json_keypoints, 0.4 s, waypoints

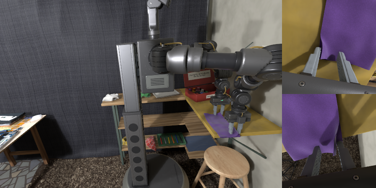R 460 -208 22, 0 0 -100, 100 -1 0, 34. L 468 4 22, -1 0 -100, -100 1 1, 34. Base. Camera -5 -902 548, -5 93 -36, 100 2 -8
{"right": {"points": [459.9, -207.5, 142.2, 433.2, -207.5, 22.2, 486.7, -208.0, 22.2]}, "left": {"points": [468.6, 3.3, 142.3, 440.9, 4.0, 22.5, 494.8, 3.6, 22.1]}, "base": [0.0, 0.0, 0.000]}

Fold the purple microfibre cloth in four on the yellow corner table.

{"right": {"points": [460.1, -207.5, 149.5, 431.8, -207.6, 29.5, 488.4, -208.0, 29.5]}, "left": {"points": [468.6, 3.2, 149.7, 439.4, 3.8, 29.8, 496.4, 3.4, 29.5]}, "base": [0.2, 0.0, 0.000]}
